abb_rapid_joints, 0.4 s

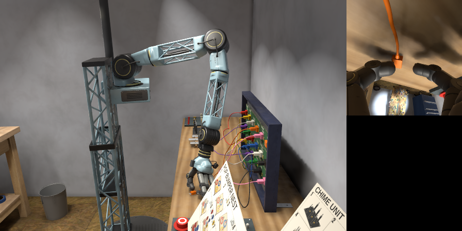R joints 17 74 -25 113 46 8 -7, 360 -390 21, -30 -20 -93, 41 -91 6, 30, tips 0 -28 158, 30 125 157, 0 26 160, -30 125 157. Torso joints 810. Base. Camera 187 -1568 753, 7 96 -28, 100 -9 -5
MoveAbsJ [17.3,73.9,-25.2,113.1,46.4,8.1,-7.4], vmax, fine, tool0;
g_MoveTo 30.2;
Set_thumb [0.0,-27.9,158.1];
Set_index [30.3,124.8,156.5];
Set_middle [0.0,25.6,160.4];
Set_ring [-30.3,125.0,156.7];
Set_torso [810.5];
Set_base [0.0,0.0,0.0];

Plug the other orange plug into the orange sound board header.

MoveAbsJ [16.9,73.9,-25.2,113.1,46.2,7.8,-7.5], vmax, fine, tool0;
g_MoveTo 29.7;
Set_thumb [0.0,-28.3,157.4];
Set_index [30.3,125.3,156.0];
Set_middle [0.0,25.5,160.5];
Set_ring [-30.3,125.2,156.5];
